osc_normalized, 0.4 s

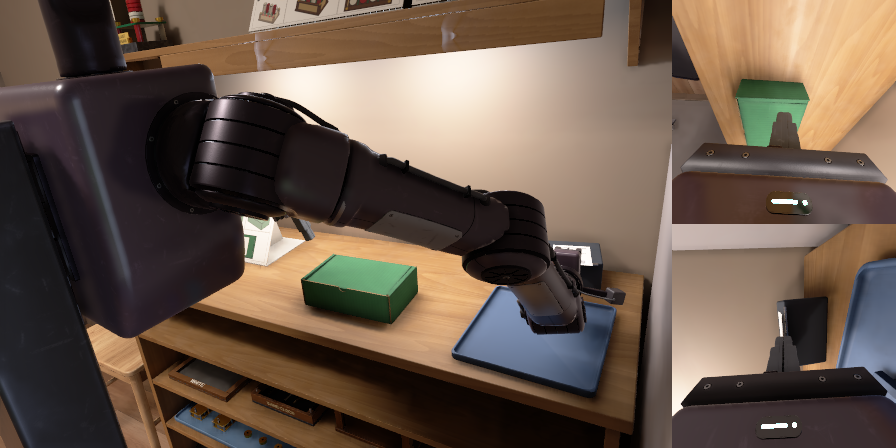R 762 -360 884, 98 11 -17, -16 -4 -99, 0. L 548 183 947, 17 -32 -93, 98 16 12, 0. Base. Camera -211 -571 1368, 71 62 -35, 62 -78 -12

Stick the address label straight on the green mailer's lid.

[-0.151, -0.031, 0.213, 0.000, 0.000, 0.000, 1.00, -0.005, -0.001, 0.003, 0.000, 0.000, 0.000, 0.99, 0.000, 0.000, 0.000]
